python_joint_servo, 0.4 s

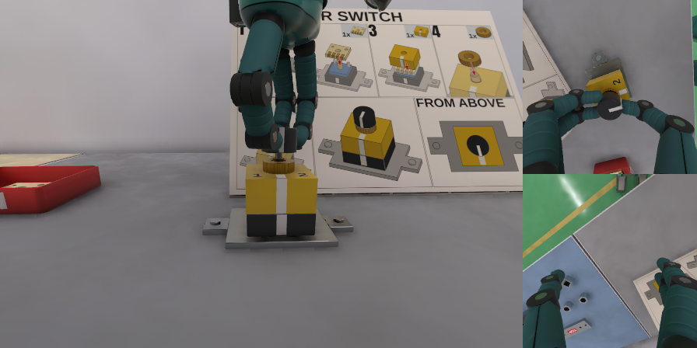R joints 134 80 -78 104 112 -100 -34, 489 -235 176, 0 0 -100, 0 100 0, 126, tips 0 -75 146, 12 74 147, -12 74 147. L joints 135 71 -87 134 -72 80 -85, 368 125 72, 0 0 -100, -100 -10 0, 21, tips 0 20 128, 12 -17 130, -12 -18 130. Torso joints 334. Base. Camera 172 42 105, 86 44 -24, 45 -89 0
right.servo_j([2.330, 1.404, -1.359, 1.822, 1.954, -1.743, -0.602])
right.gripper.move(0.126)
right.move_thumb(0.000, -0.075, 0.146)
right.move_index(0.012, 0.074, 0.147)
right.move_middle(-0.012, 0.074, 0.147)
left.servo_j([2.359, 1.236, -1.521, 2.331, -1.264, 1.395, -1.482])
left.gripper.move(0.021)
left.move_thumb(0.000, 0.020, 0.128)
left.move_index(0.012, -0.017, 0.130)
left.move_middle(-0.012, -0.018, 0.130)
torso.move(0.334)
base.move(0.000, 0.000, 0.000)

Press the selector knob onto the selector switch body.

left.servo_j([2.348, 1.234, -1.526, 2.335, -1.279, 1.388, -1.478])
left.gripper.move(0.006)
left.move_thumb(0.000, 0.007, 0.121)
left.move_index(0.012, -0.005, 0.123)
left.move_middle(-0.012, -0.006, 0.124)
